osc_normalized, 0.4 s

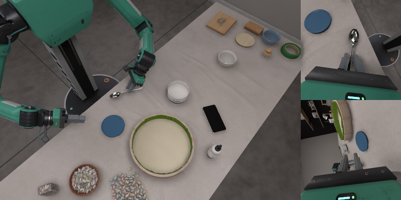R 495 -258 123, 58 71 -39, -26 -30 -92, 20. L 486 36 28, -13 -56 -82, -88 45 -17, 21. Camera 968 -314 976, -32 35 -88, 73 68 0

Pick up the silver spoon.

[0.000, 0.000, 0.000, 0.000, 0.000, 0.000, 0.64, -0.001, -0.004, -0.055, 0.003, 0.012, 0.005, 0.62]
